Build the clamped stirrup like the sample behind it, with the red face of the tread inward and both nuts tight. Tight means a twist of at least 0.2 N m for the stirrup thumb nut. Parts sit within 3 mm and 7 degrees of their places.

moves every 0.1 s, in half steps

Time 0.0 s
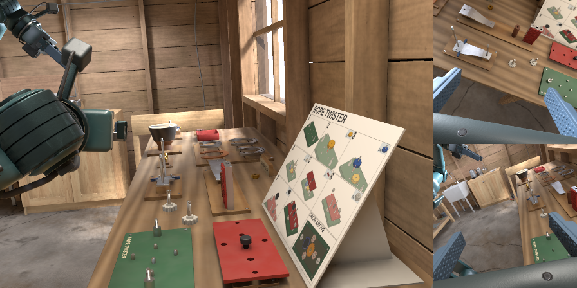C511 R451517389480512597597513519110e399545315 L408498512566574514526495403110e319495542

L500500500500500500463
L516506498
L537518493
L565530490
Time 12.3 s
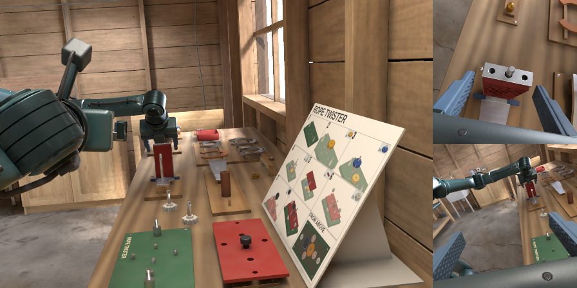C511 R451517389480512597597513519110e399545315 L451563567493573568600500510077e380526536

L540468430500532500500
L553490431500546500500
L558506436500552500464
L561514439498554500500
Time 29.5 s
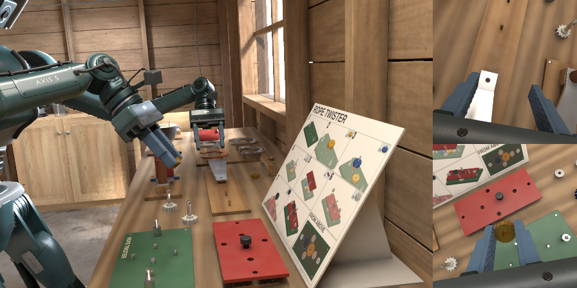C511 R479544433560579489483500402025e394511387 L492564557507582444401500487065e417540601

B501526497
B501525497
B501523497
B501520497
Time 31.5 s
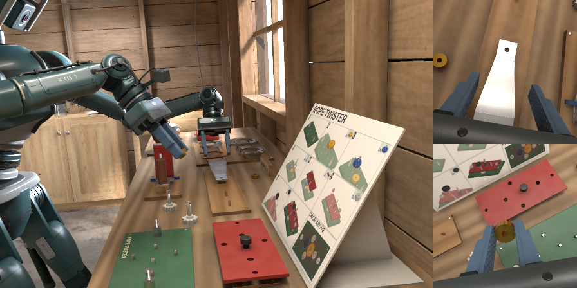C511 R481544450560579488481500402025e394511406 L496576571506582443401500490065e420543617

L504560484
L501548489
L500544492
L500538494
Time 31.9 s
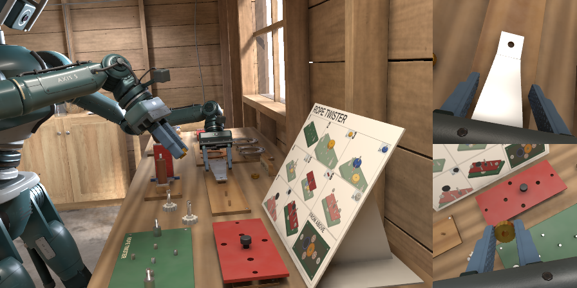C511 R481544450560579488481500402025e394511406 L496587568506582443401500490065e419547613

L501520496
L501506498
L500500500498500500500
L500500500498500500460
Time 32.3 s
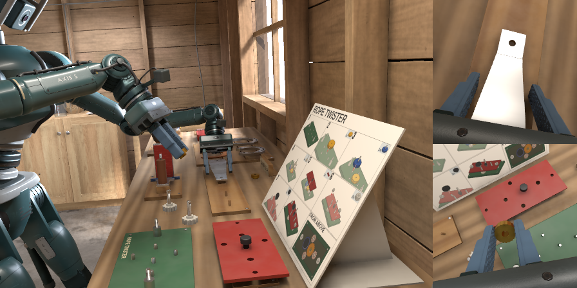C511 R481544450560579488481500402025e394511406 L496588568506582443401500490065e419547612

L500500500500500500460
L500500500500500500460
L500500500500500500460
L500500500500500500490
L500500500500500500490
L500500500500500500490
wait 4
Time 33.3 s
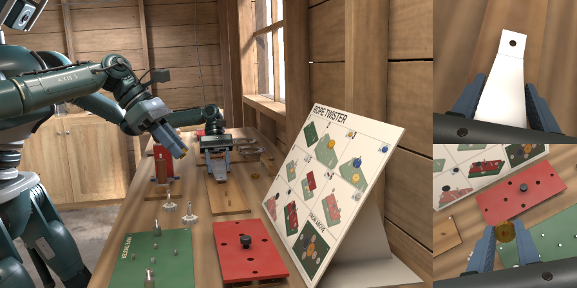C511 R481544450560579488481500402025e394511406 L497588568506582443401500490051e419548612

L500476500
L498452500
L494434500
L484428494
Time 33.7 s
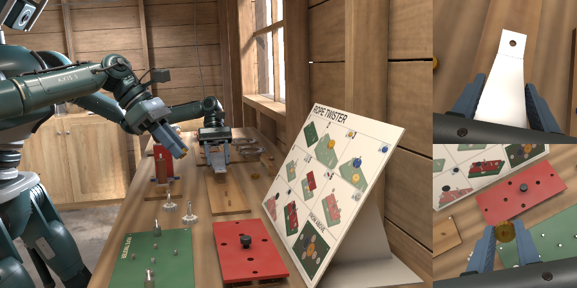C511 R481544450560579488481500402025e394511406 L496580568506582443401500489051e420546614

L457434484
L429448473e466514537
L413456466498502500500
L407460466
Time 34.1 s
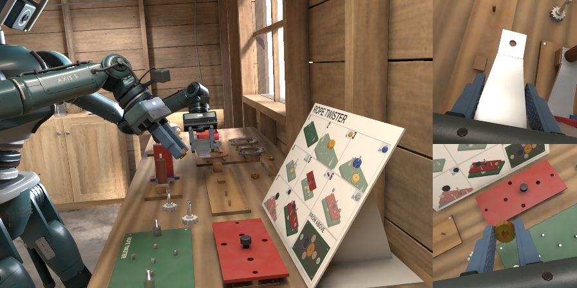C511 R481544450560579488481500402025e394511406 L482567563506582443401500489051e414548621

L407462466
L416464468
L434472475
L454482483
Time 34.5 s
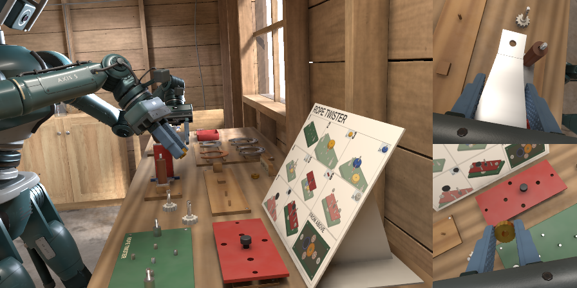C511 R481544450560579488481500402025e394511406 L464560556506582443401500490051e407551626

L477490489
hold
hold
hold
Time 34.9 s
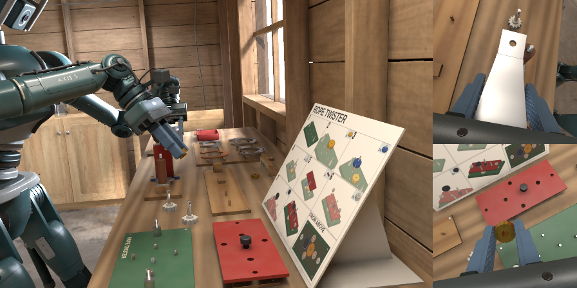C511 R481544450560579488481500402025e394511406 L461558555506582442401500490051e407551626

hold
L483502492
L467504486500500502500
L463506485
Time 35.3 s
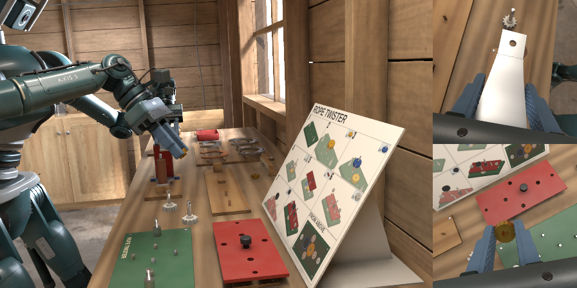C511 R481544450560579488481500402025e394511406 L457559553505582443401499490051e405552626

L470508487
L481512490
L493512498
L498508500
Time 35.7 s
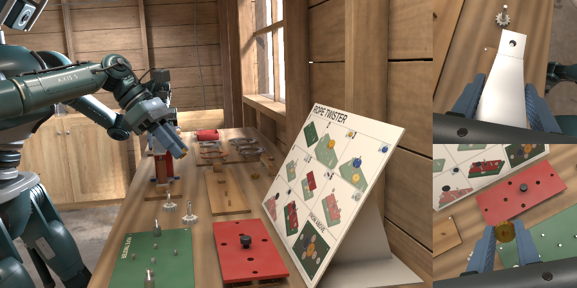C511 R481544450560579488481500402025e394511406 L453562551505582443401499490051e403554627

L502502501
L500500502
L498500500
L498502500
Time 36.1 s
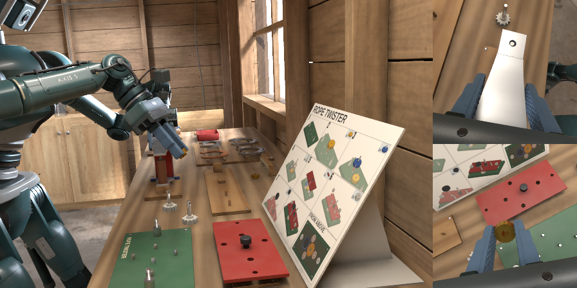C511 R481544450560579488481500402025e394511406 L453562551505582443401499490051e402554627

L498502499
hold
L500500500
hold
L500500500
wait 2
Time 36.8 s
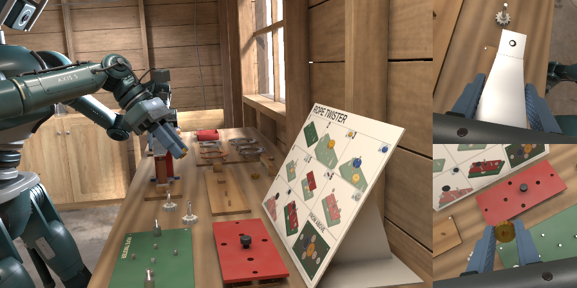C511 R481544450560579488481500402025e394511406 L453562551505582443401499490051e402554627

L500506500
L500514500
L500516500
L500514500
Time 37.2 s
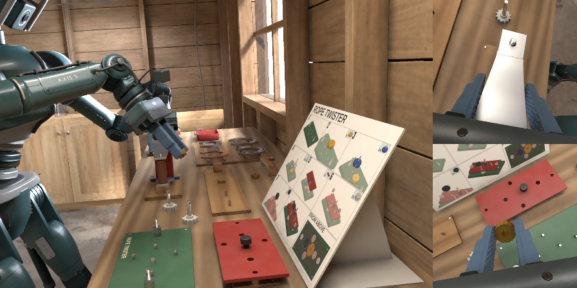C511 R481544450560579488481500402025e394511406 L453565551505582443400499490051e401555627

L500508500
hold
hold
L500502500500500500518
hold
